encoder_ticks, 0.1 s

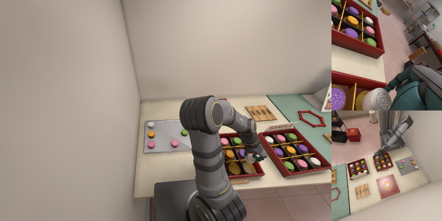R joints -26 39 -70 128 -2 35 90, 252 -283 104, 0 1 -100, -61 -79 0, 23, tips 13 15 104, 13 63 105, 5 37 54. Torso joints 580. Base. Head -5 48. Camera 18 152 732, 67 -5 -74, -8 -100 0
1754,2487,1251,3510,2031,2451,3067,23,13,15,104,13,63,105,5,37,54,580,0,0,2048,1996,2589

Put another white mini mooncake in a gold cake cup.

1841,2528,1291,3491,2070,2452,3084,8,14,26,103,14,53,104,5,38,53,580,0,0,2048,1994,2589
